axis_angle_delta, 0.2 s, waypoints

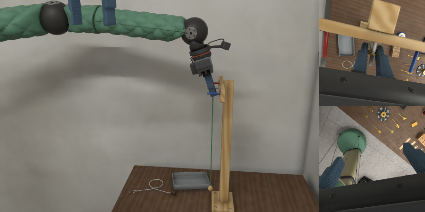R 425 -481 687, 0 0 -100, 0 -100 0, 110. L 898 -409 437, 19 -24 -95, -78 -62 0, 15. Camera 132 -993 693, 64 71 -30, 74 -67 -3

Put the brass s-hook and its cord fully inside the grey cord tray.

right position: 0.0 0.0 0.0; rotation: 0.85 0.27 0.46 0.1
left position: -0.1 0.2 0.1; gripper: 1.2
